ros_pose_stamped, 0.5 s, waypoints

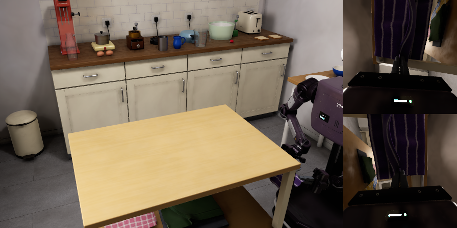R 364 -83 647, 94 24 25, -26 0 97, 2. L 366 111 646, 94 -24 25, 26 0 -97, 2. Base. Camera 1370 914 1597, -33 -82 -47, -93 38 0
right_pose: {position: {x: 0.3641, y: -0.0834, z: 0.6472}, orientation: {x: 0.358, y: 0.497, z: 0.609, w: 0.504}}
right_gripper: {position: 0.0020}
left_pose: {position: {x: 0.3656, y: 0.1109, z: 0.6465}, orientation: {x: -0.359, y: 0.497, z: -0.608, w: 0.504}}
left_gripper: {position: 0.0018}
base: {forward: 0.0000, left: 0.0000, turn_left: 0.000}

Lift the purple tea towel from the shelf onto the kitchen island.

right_pose: {position: {x: 0.3647, y: -0.0832, z: 0.7709}, orientation: {x: 0.358, y: 0.497, z: 0.609, w: 0.504}}
right_gripper: {position: 0.0050}
left_pose: {position: {x: 0.3648, y: 0.1103, z: 0.7694}, orientation: {x: -0.359, y: 0.498, z: -0.608, w: 0.503}}
left_gripper: {position: 0.0000}
base: {forward: 0.0000, left: -0.0001, turn_left: 0.000}
